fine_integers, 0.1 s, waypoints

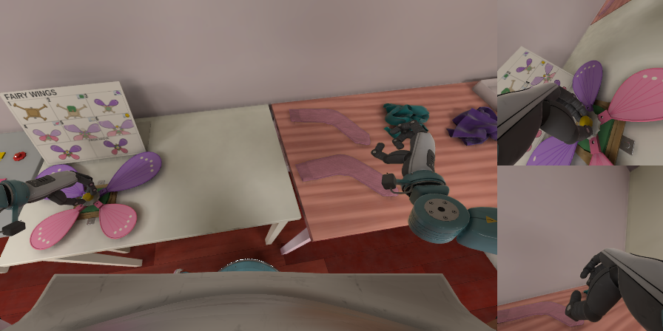R 468 -344 195, 79 20 -57, 55 -64 54, 17, tips 17 25 106, 17 70 108, 6 44 74. L 370 483 47, 0 0 -100, -92 40 0, 17, tips 15 -30 124, 23 -63 125, 7 -62 125. Base. Head 0 60. Camera 168 0 574, 50 0 -87, 0 -100 0
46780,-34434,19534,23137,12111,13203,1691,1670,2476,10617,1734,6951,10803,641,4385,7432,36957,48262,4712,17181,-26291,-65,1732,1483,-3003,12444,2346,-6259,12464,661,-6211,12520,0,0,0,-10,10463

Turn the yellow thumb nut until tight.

46800,-34378,19551,23190,12076,13114,1710,1667,2416,10617,1702,6967,10781,642,4386,7443,37033,48252,4636,7631,-30467,-41,357,1563,-4034,12164,2276,-5859,12344,644,-5646,12331,-49,-56,-3,-26,10455
